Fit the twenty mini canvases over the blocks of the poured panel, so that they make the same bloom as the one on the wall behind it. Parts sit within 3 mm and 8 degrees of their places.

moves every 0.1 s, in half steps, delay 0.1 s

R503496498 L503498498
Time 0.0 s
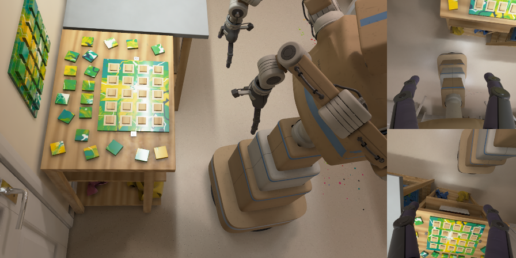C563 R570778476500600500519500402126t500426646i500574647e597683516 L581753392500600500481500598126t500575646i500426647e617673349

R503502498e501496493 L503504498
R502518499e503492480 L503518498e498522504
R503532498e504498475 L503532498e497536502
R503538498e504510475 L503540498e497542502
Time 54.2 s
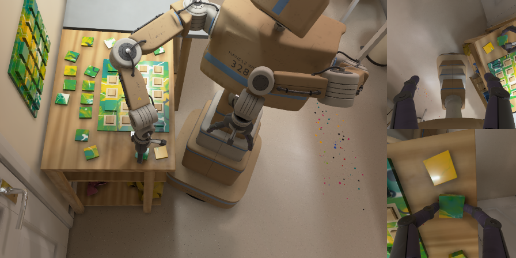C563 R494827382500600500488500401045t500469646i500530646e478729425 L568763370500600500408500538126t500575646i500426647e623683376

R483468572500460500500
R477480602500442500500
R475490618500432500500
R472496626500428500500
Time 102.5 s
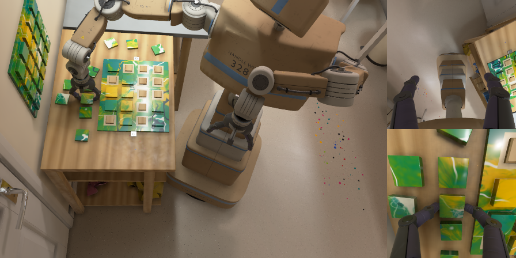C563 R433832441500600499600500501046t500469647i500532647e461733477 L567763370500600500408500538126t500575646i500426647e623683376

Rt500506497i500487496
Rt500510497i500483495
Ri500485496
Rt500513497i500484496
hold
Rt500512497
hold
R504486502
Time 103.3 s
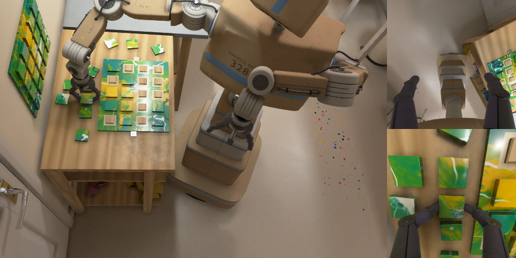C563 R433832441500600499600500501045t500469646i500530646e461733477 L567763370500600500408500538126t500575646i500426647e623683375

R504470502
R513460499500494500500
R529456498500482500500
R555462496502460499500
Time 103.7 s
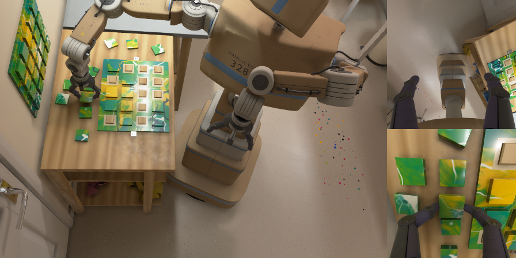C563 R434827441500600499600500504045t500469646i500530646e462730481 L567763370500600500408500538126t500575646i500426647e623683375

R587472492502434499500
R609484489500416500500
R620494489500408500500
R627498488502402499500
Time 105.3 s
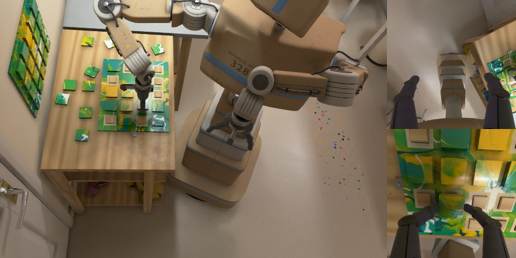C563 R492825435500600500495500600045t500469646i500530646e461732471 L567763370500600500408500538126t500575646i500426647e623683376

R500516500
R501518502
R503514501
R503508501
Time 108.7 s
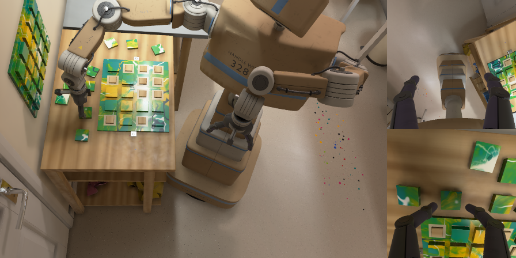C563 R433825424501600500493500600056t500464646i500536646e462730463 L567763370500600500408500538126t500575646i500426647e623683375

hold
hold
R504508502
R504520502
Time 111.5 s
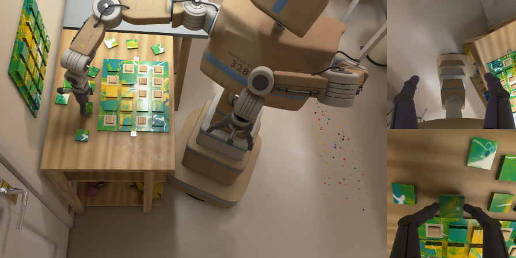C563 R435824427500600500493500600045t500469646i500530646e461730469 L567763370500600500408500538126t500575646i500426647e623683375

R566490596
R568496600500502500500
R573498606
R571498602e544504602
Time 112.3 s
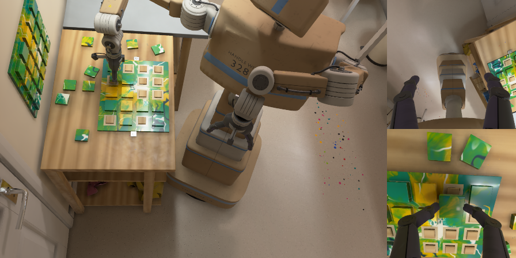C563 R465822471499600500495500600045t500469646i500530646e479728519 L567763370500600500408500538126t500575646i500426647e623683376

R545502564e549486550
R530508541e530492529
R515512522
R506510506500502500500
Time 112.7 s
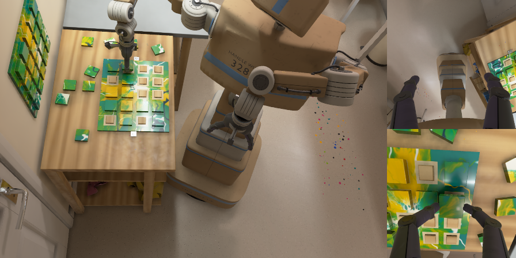C563 R473824483500600500495500600045t500469646i500530646e486726527 L568763370500600500408500538126t500575646i500426647e623683376

R503504501
hold
hold
R501506502
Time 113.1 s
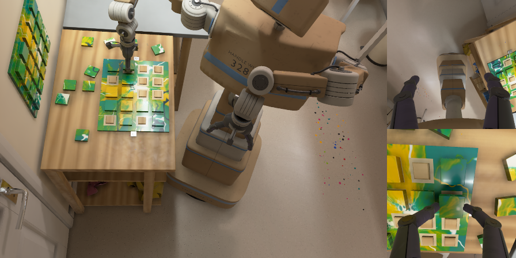C563 R473825484500600500496500600045t500469646i500530646e486726527 L567763370500600500408500538126t500575646i500426647e623683375

R500516500
R500516500
R500512500
R503508501
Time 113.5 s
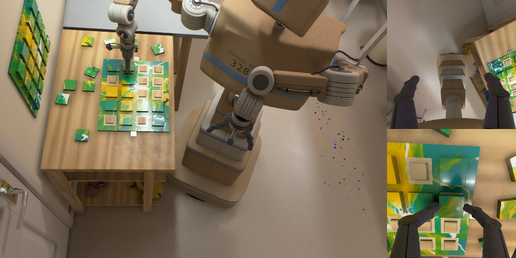C563 R473828484500600500496500600045t500469646i500530646e485727526 L567763370500600500408500538126t500575646i500426647e623683376

R503504501
R503500501
hold
hold
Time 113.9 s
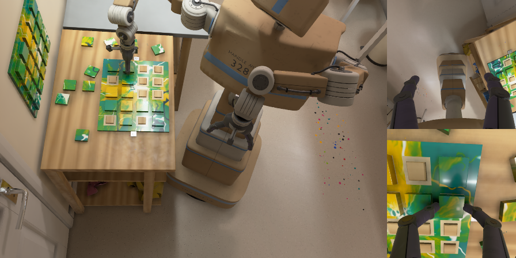C563 R473830484500600500496500600045t500469646i500530646e485728525 L567763370500600500408500538126t500575646i500426647e623683375

Rt500506499i500492499
Rt500499500i500499500
Rt500498500i500502500
Rt500497500i500503500
hold
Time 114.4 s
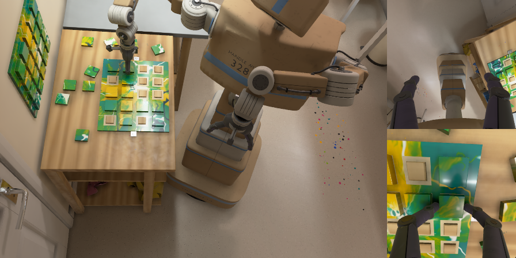C563 R473830484500600500496500600048t500468646i500533647e485728525 L567763370500600500408500538126t500575646i500426647e623683375

hold
R502490499
R502476499t500497500
R498464508500504500500
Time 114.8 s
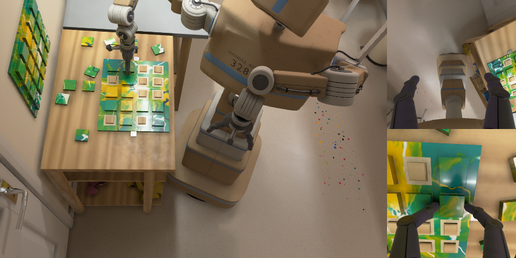C563 R473829483500600500496500600050t500467646i500534647e485727525 L567763370500600500408500538126t500575646i500426647e623683375

R491460521500516500500
R478470542500534500500e529492523
R460484564500556500500e533498525
R447494581500570500500e532502523
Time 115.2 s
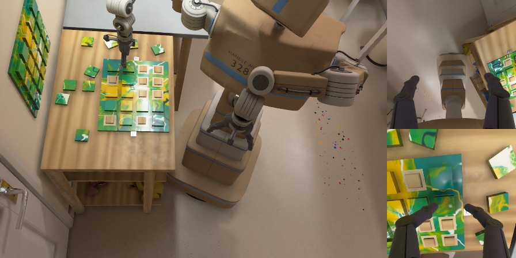C563 R469822490500600500515500599053t500465646i500534647e489725529 L568763370500600500408500538126t500575646i500426647e623683376

R443498590500576500500e522502515
R444498592500578500500e514508508
R446496588500576500500
R456502573501562502500
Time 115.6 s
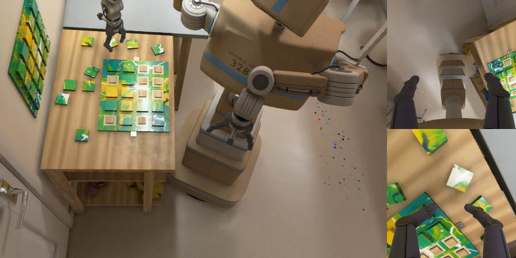C563 R455822511501600499570500571053t500465646i500534647e495726533 L567763370500600500408500538126t500575646i500426647e623683375

R468510550501544502500
R483514528503524501500
R494516510503508501500
R501512502
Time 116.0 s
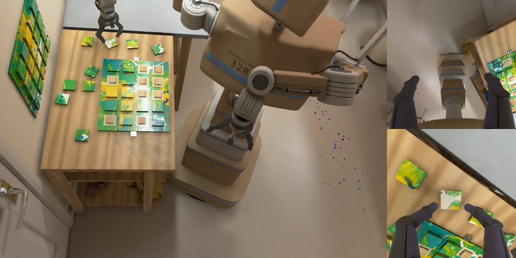C563 R450826518501600500584500554053t500465646i500534647e493728532 L567763370500600500408500538126t500575646i500426647e623683375

R503504501
hold
hold
hold
R503506501t500499500i500502500
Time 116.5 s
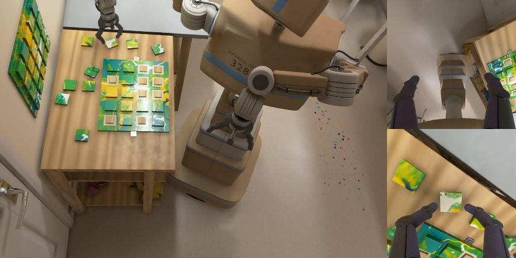C563 R450827518500600500584500554053t500465646i500534647e493728532 L567763370500600500408500538126t500575646i500426647e623683375

R503518501
R502520499i500502500
R502516499
R503510501
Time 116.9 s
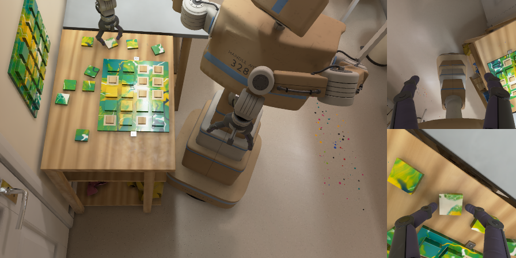C563 R450830518500600500584500554055t500464646i500535647e492730531 L567763370500600500408500538126t500575646i500426647e623683375

R503506501
hold
R503498501
hold
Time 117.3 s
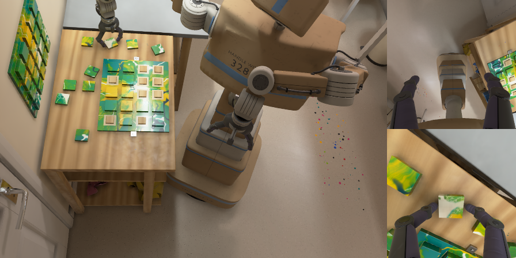C563 R450832518500600500584500554055t500464646i500536647e492731531 L567763370500600500408500538126t500575646i500426647e623683375

hold
Rt500512500i500488500
hold
Rt500504500i500496500
Rt500502499i500493498
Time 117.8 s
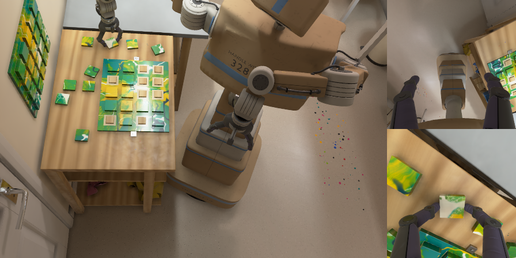C563 R450832518500600500584500554046t500469647i500532647e492731531 L567763370500600500408500538126t500575646i500426647e623683375

Rt500506497i500487496
Rt500510497i500484495
Ri500485496
Rt500513497i500484496
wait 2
R503480501e506502503
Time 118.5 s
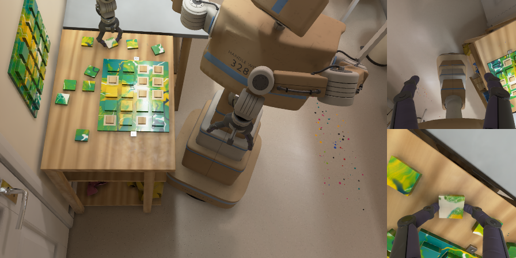C563 R450832518500600500584500554045t500469646i500530646e492731531 L567763370500600500408500538126t500575646i500426647e623683375

R503464498498502501500e507492508
R511456487498512501500e510486510
R521458472500526500500
R535468448500548500500
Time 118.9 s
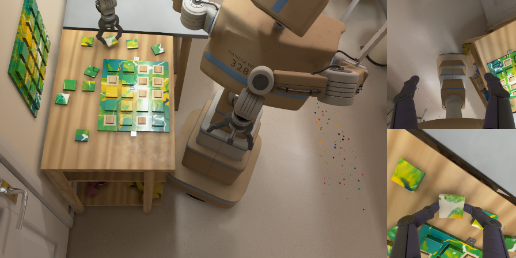C563 R451826516500600500587501549045t500469646i500530646e495728533 L567763371500600500408500538126t500575646i500426647e623684376

R547480425500568500500e498492501
R557490410500582500500e485484490 Le497496502
R561496408499586498500
R563498405497590499500e466500476 Le497502506
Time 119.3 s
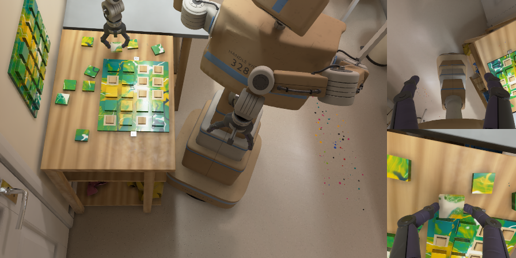C563 R459822502499600500600501509045t500469646i500530646e495727533 L567763370500600500408500538126t500575646i500426647e623683375

R561496404497590499500e453498465 Le497500506
R561496406497588499500e444506454
R561498406497590499500e435512442
R561498404499590498500e423514421
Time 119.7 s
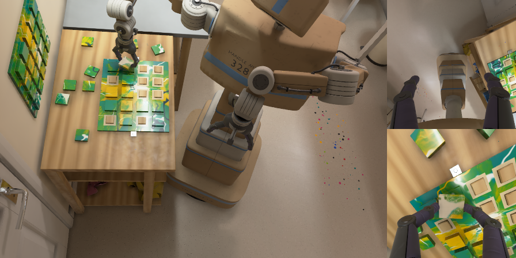C563 R472822481499600500584501446045t500469646i500530646e485727526 L567763370500600500408500538126t500575646i500426647e623683376

R561496404498590497500
R559496409497586499500
R555498418497578499500
R542502440499558498500
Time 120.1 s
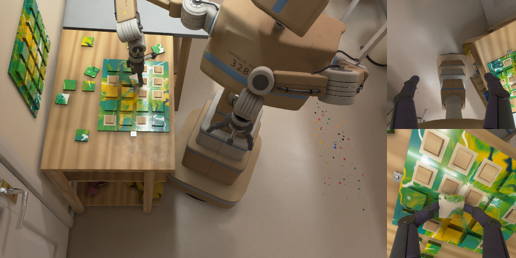C563 R486822459499600500529500404045t500469646i500530646e466730499 L567763370500600500408500538126t500575646i500426647e623683376

R527508462499538498500
R513510483499520498500
R505510497
hold
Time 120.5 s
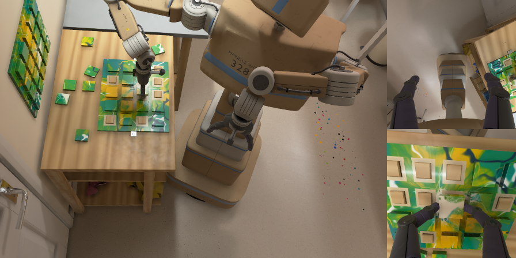C563 R491825451500600500504500400045t500469646i500530646e463731489 L567763370500600500408500538126t500575646i500426647e623683376

hold
hold
R503506498
R503516498
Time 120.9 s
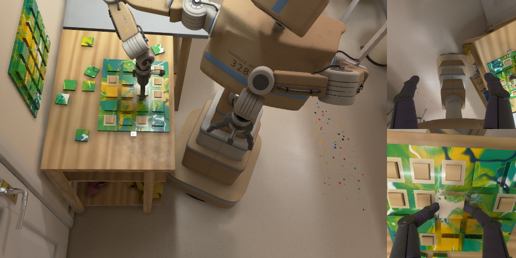C563 R491825452500600500504500400045t500469646i500530646e463731489 L567763370500600500408500538126t500575646i500426647e623683376

R504518500
R504512502
R503508501
R503504501
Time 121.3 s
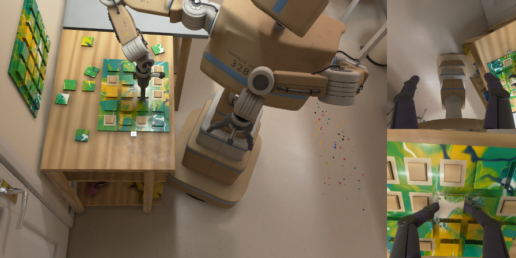C563 R491829451500600500504500400045t500469646i500530646e463732487 L567763370500600500408500538126t500575646i500426647e623683376

R503500501
hold
hold
Rt500506499i500492499
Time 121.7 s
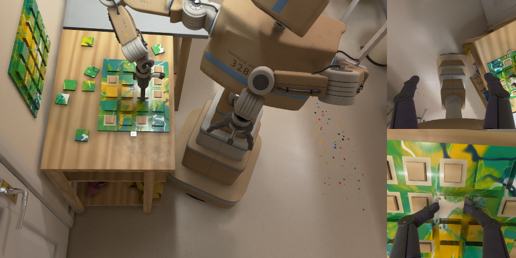C563 R491830451500600500504500400045t500469646i500530646e463732487 L567763370500600500408500538126t500575646i500426647e623683376

Rt500501500i500499500
Rt500498500i500502500
Rt500498500i500503500
hold
hold
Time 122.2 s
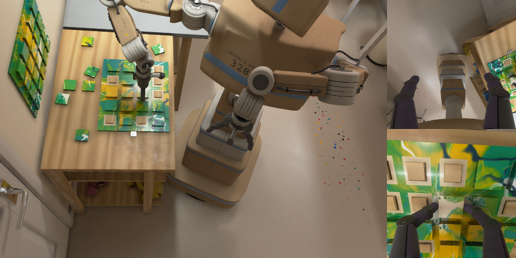C563 R491830451500600500504500400048t500466646i500530646e463732487 L567763370500600500408500538126t500575646i500426647e623683376

R503490501i500504500
R503476501
R492466502501494502500i500503500
R474462503501486502500
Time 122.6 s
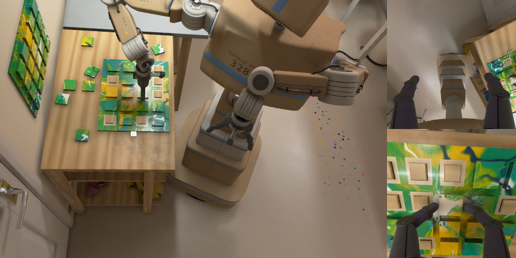C563 R490826451500600500506500400051t500466646i500534646e463731489 L567763370500600500408500538126t500575646i500426647e623683376

R447468504500468500500
R413482508500448500500t500499500i500500501
R387494511501436502500
R375498511501428502500
